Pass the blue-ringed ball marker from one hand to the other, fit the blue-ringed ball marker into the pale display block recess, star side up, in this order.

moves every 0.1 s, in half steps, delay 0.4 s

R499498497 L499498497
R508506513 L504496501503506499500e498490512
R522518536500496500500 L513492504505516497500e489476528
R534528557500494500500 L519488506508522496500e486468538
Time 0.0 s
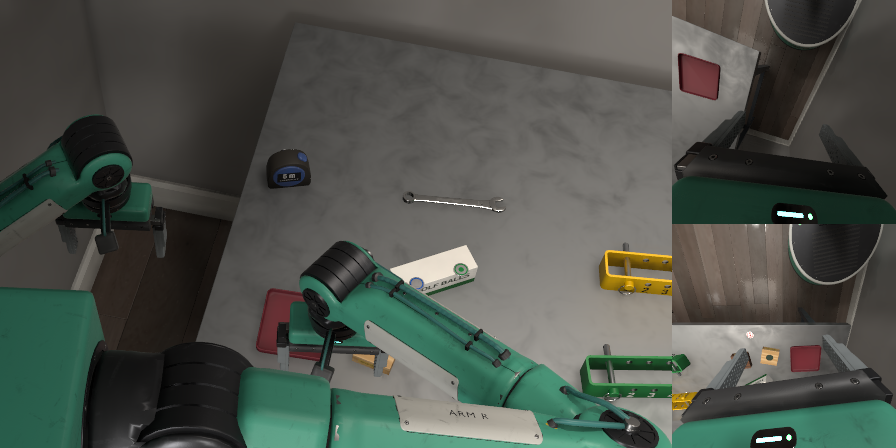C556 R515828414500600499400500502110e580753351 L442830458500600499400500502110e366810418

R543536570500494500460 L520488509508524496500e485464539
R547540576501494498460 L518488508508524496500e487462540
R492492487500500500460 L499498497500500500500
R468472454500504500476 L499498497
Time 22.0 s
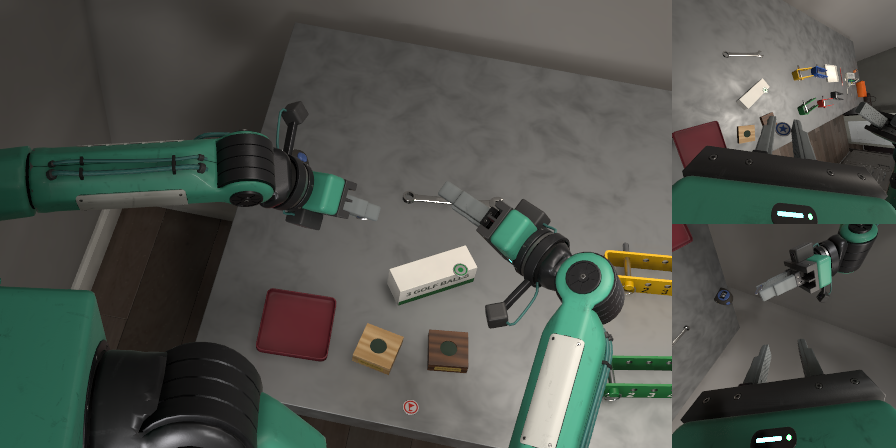C556 R552783453432520571454414480041e556797330 L528808460573565520562447443024e394772439

R521478486499498497500 L511494478528522496500
R519480487497498495500 L511496478530522497500
R518480489 L512494476530522497500
R516484490499500497500 L512494476530522497500
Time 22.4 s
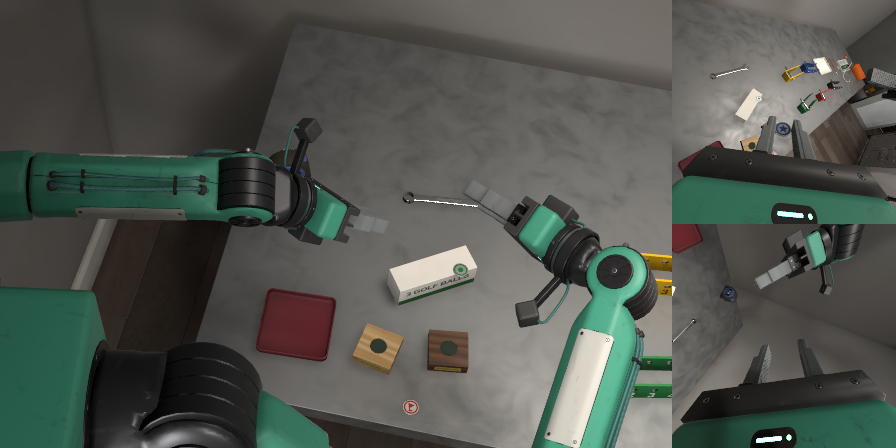C556 R559778450431523569452415481041e560792330 L532807456579558521548463421024e395770439

R514484490499500497500 L512494476531522495500
R511486491499498497500 L511494478529522494500
R509488492499498497500 L511496478528522496500
R506490494 L508496482521516498500
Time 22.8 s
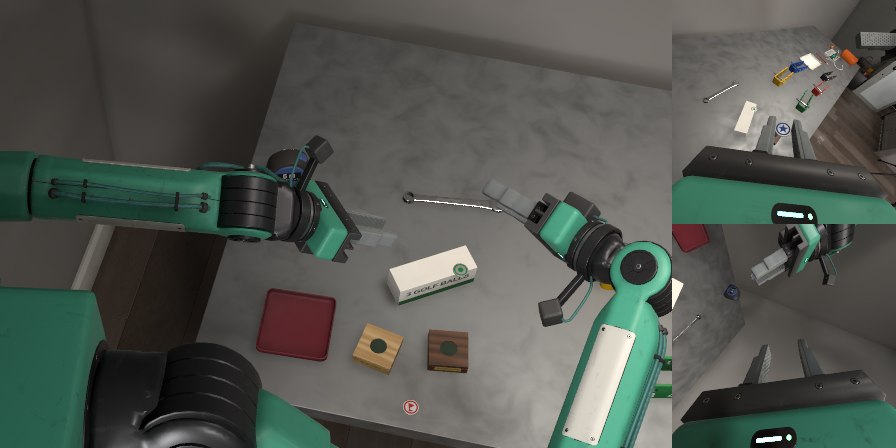C556 R564775448432526568449416482041e562789331 L535807451584551520533483407024e395768440

L504498489511508499500
hold
hold
hold
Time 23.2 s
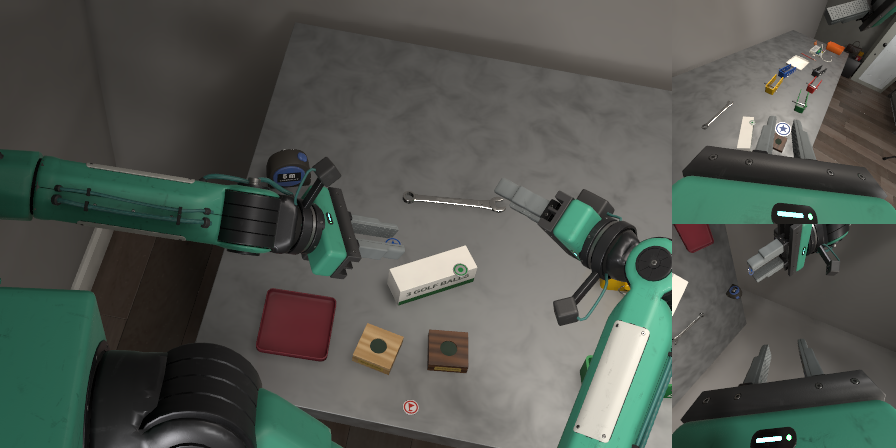C556 R566773447431528567448416482041e563787331 L538806448587546517520499402024e397766440

R499500497 L497500497
R499506497e504504501 L497506497e504506499
R499516497e504514501 L497516497e504516499
R497524497e503526503 L497524497e504526499
R496532499e501534504 L499532497e504534499
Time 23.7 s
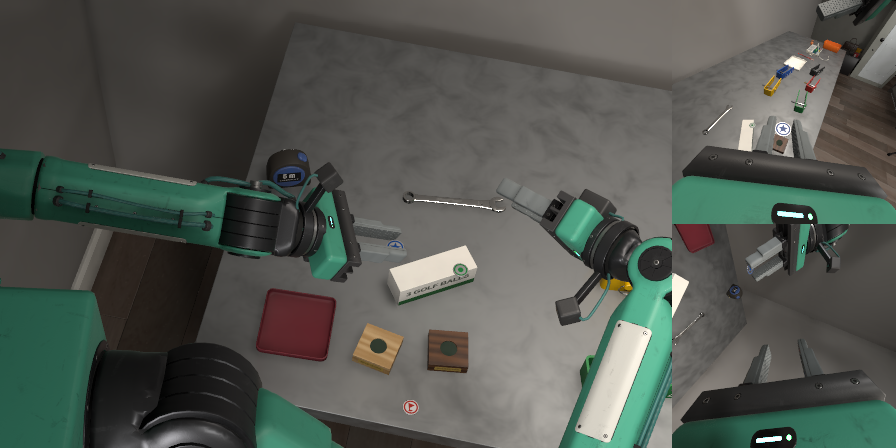C556 R566773447431528567448416482041e563787331 L538806448587546517519500402024e397766440

R496540499e501540504 L498542499e505540497
R499548497e499544502 L497548497e506544495
R499546497e499544502 L497546497e505542497
R497542497e499544502 L497542497e505542497
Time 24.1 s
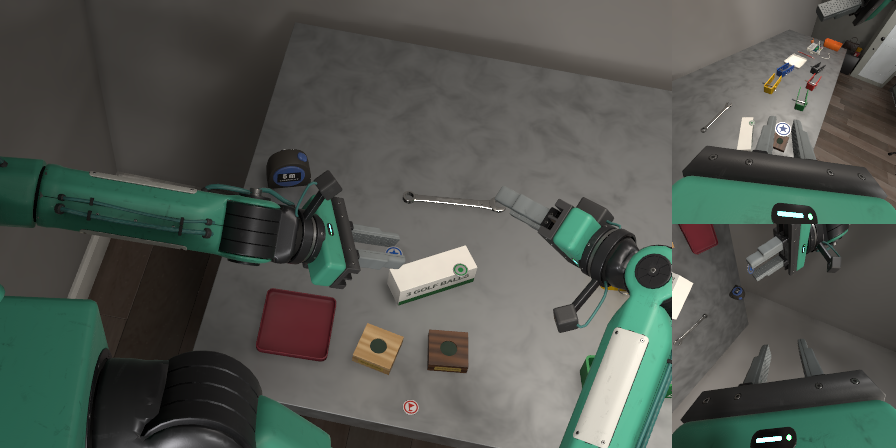C556 R566780447431528567448416482041e564792331 L538813448587546517519500402024e397772440

R497540497e501542503 L499540497e505540497
R497540497e501540503 L497540497e505538497
R497536497e501538503 L497536497e504536499
R497536497e501538503 L499536497e504536499
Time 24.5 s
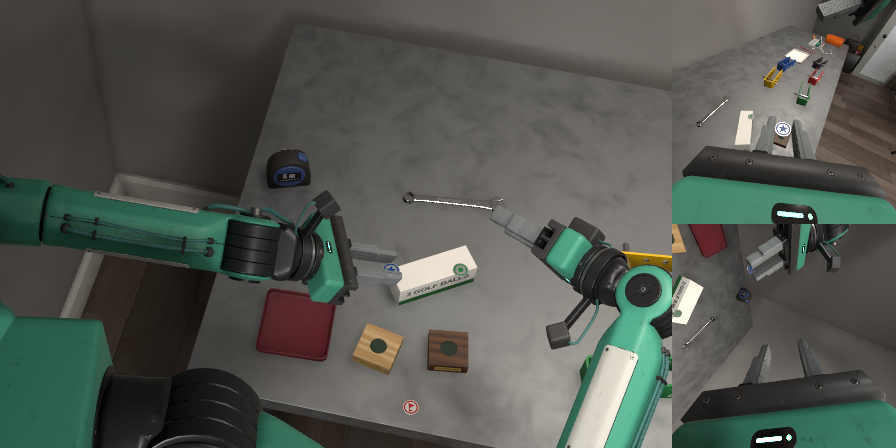C556 R566790447432528567448416482041e563802331 L538823448587546517519500402024e397782440

R499536497e503540503 L499536497e506538500
R499538497e503542505 L497540497e504540499
R498540499e501542504 L496542499e504540499
R496538499e501540503 L498538499e504538499
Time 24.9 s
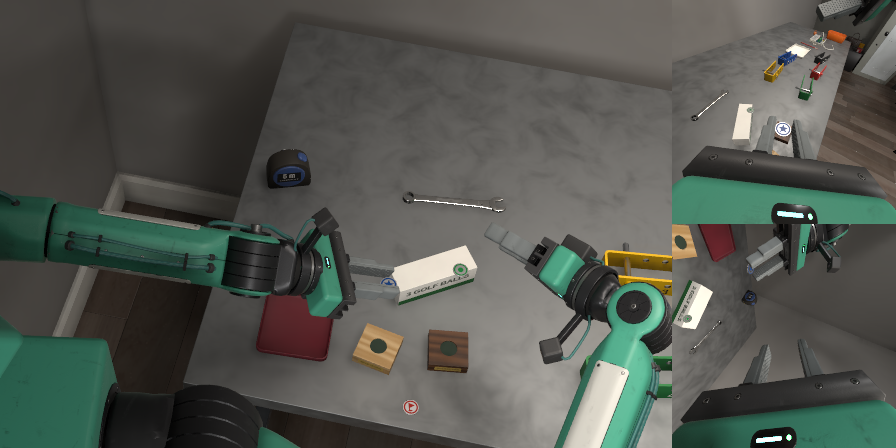C556 R566799447431528567448416482041e563811330 L538832448587546517519500402024e397791440

R497538497e501540503 L499538497e505540497
R497540497e501540503 L497540497e505540497
R499538497e501540503 L497538497e504538499
R499536497e501540503 L499536497e504536499
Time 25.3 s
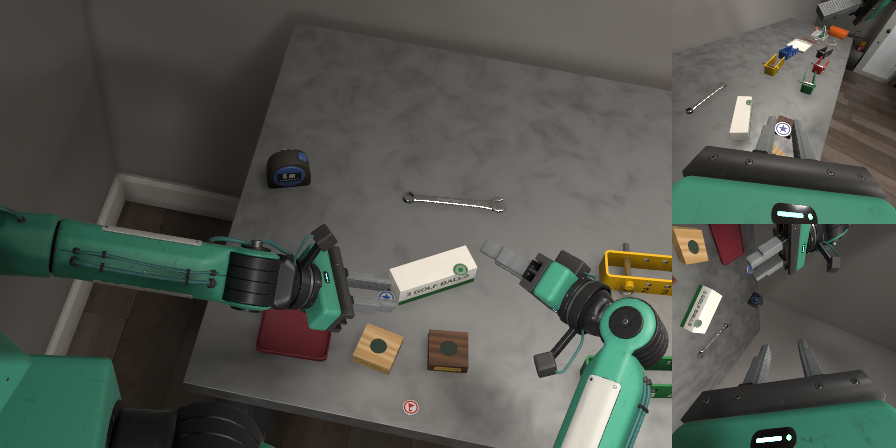C556 R566809447431528567448416482041e563820331 L538842448587546517519500402024e397800440

R497536497e501540503 L499536497e504536499
R497538497e501540503 L497540497e504540499
R498538499e501540503 L496540499e504540499
R498540499e501542504 L498540499e505540497
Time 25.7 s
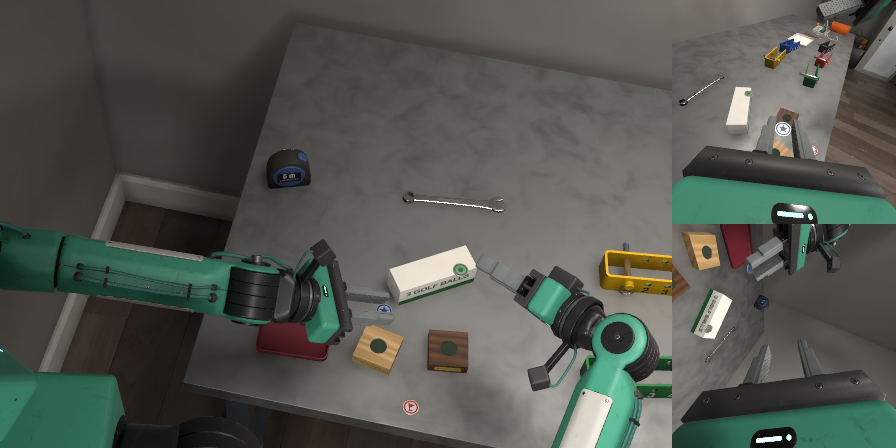C556 R566818447431528567448416482041e563829331 L538851448587546517519500402024e397809440

R499538497e501540503 L499538497e505538497
R497536497e501540503 L499536496e504538499
R497534497e503540503 L497534497e504536501
R499528497e505536504 L496528499e503532503
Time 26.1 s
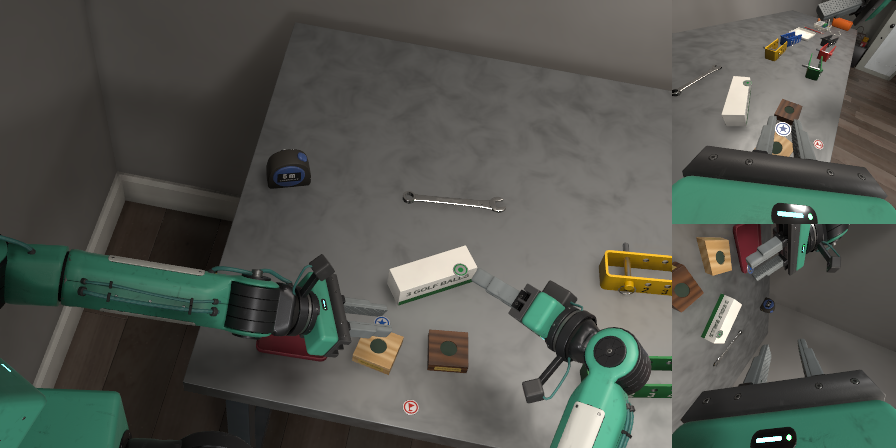C556 R566826447432528567448416482041e563839331 L538859448587546517519500402024e397818440

R498518499e503526503 L498518499e504524501
R496508499e501512503 L499508497
Re501502503
hold
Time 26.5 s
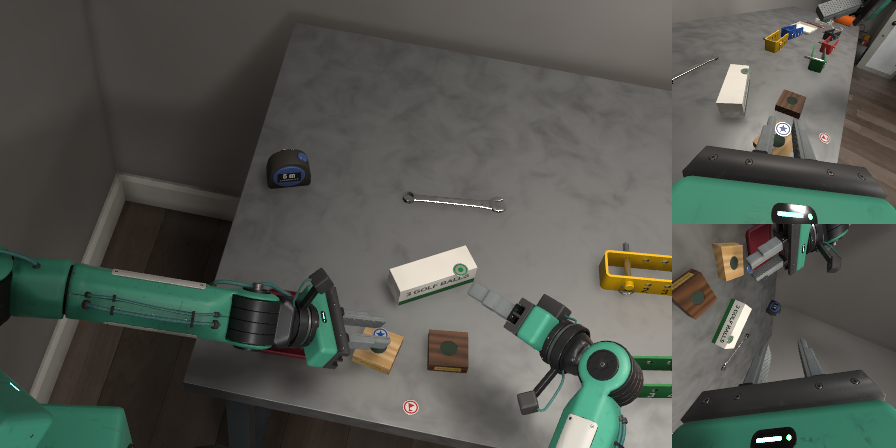C556 R566835447431528567448416482041e564847331 L537868448587546517519500402024e397827440

hold
hold
R499498497
hold
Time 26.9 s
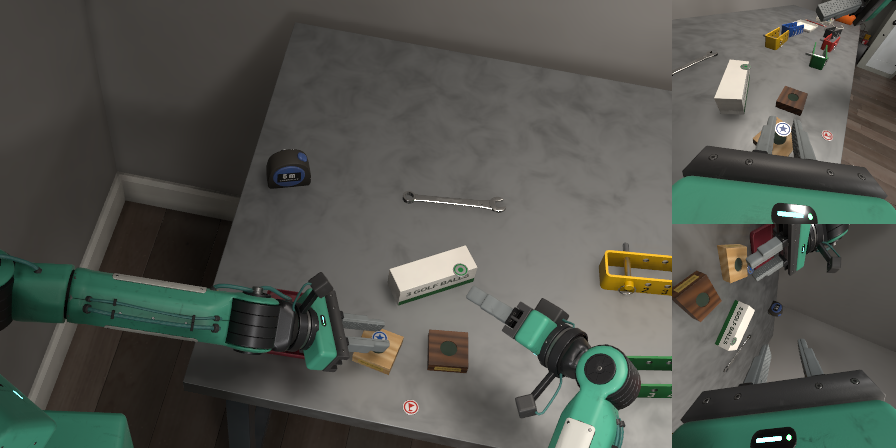C556 R566835447431528567448416482041e564849331 L538869448587546517519500402024e397828440

hold
L498512499
L499526502
L499528502
L498522499
hold
L496500499
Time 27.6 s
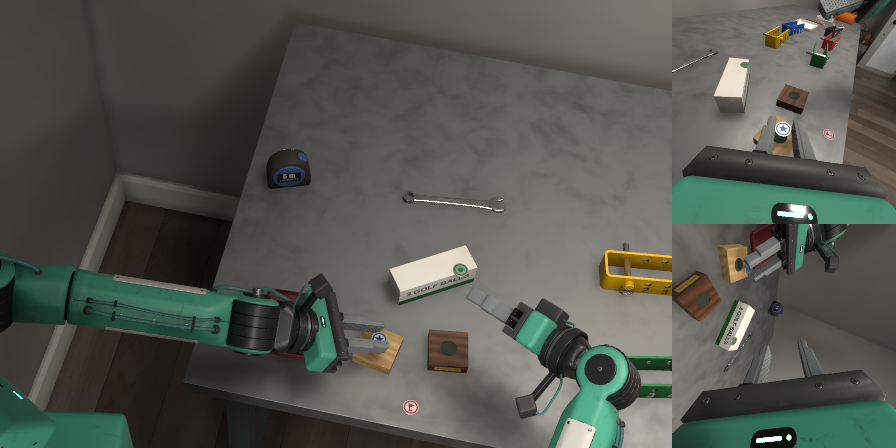C556 R566835447431528567448416482041e564849331 L538871448587545517519500402024e397830439

hold
hold
L499498497
hold
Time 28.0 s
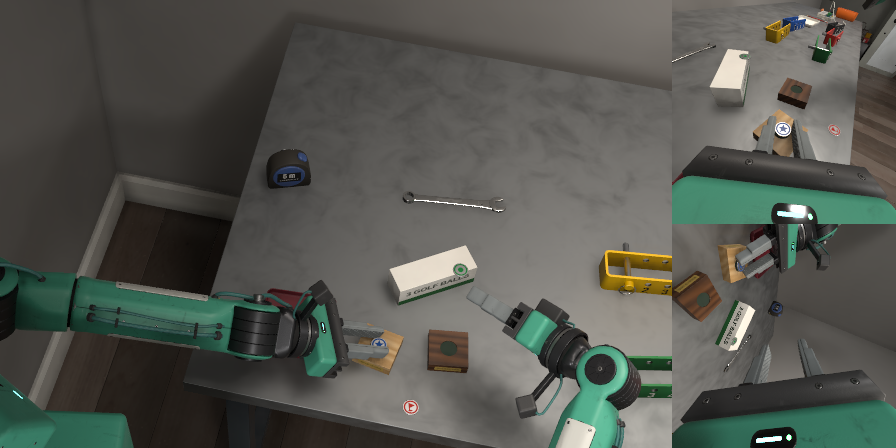C556 R566835447431528567448416482041e564849331 L538875448587546517519500402024e397832439

hold
hold
L499498497500500500507
hold
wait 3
